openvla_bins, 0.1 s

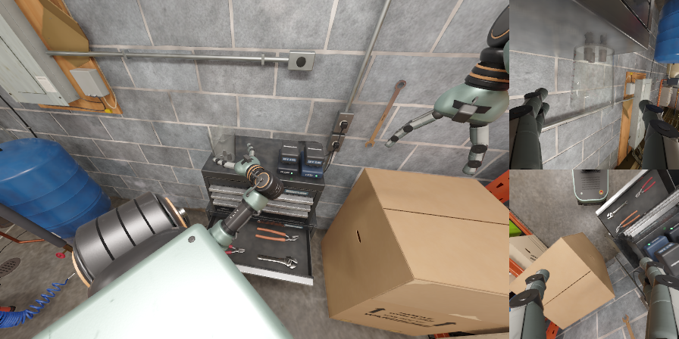R 404 -39 397, 0 74 68, -69 -49 53, 126, tips 0 -75 146, 12 74 147, -12 74 147. L -82 -60 668, -52 -45 72, -85 36 -39, 126, tips 0 75 145, 12 -74 147, -12 -74 147. Camera 1583, 0 -73 -68

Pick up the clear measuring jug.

128 128 128 128 128 128 255 128 128 128 128 128 128 128 128 128 122 123 136 129 128 128 255 128 128 128 128 128 128 128 128 128
